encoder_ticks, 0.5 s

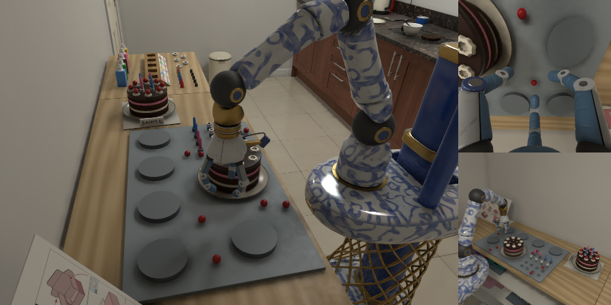R joints 3 20 18 101 -7 60 -44, 492 87 127, 0 -1 -100, 48 88 -1, 59, tips 0 -47 147, 29 17 147, -28 17 147. Torso joints 494. Base. Camera 631 716 645, -19 -82 -55, -98 21 2
2080,2273,2250,3202,1965,2732,1550,59,0,-47,147,29,17,147,-28,17,147,494,0,0,2048

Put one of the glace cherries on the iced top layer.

2004,2348,2256,3134,1939,2726,1637,29,0,-25,145,16,10,145,-16,9,145,494,0,0,2048
